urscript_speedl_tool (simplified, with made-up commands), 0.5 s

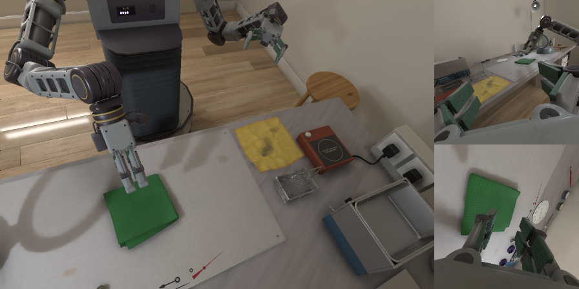R -118 574 270, 31 80 -52, 40 -61 -69, 45. L 245 538 778, -30 7 -95, -95 -15 29, 112. Camera 691, 12 82 55, 99 -15 0

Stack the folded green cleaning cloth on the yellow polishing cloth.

right: speedl(in_tool([-0.016, 0.079, 0.153, -0.10, -0.02, 0.02]), a=5)
right: rq_move(232)
left: speedl(in_tool([0.000, 0.000, 0.000, 0.00, 0.00, 0.00]), a=5)
left: rq_move(0)
